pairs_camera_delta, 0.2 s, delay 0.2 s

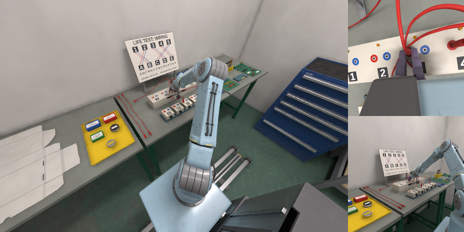R -23 -230 955, -42 4 91, 81 -45 39, 11. Base. Camera 1497, 0 -67 -74

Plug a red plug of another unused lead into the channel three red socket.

position x=+0 y=-1 z=-2 rotation rx=-0.1 ry=-0.3 rz=+0.3 grip=+15 | base forward=+0 left=+0 turn_left=+0.0
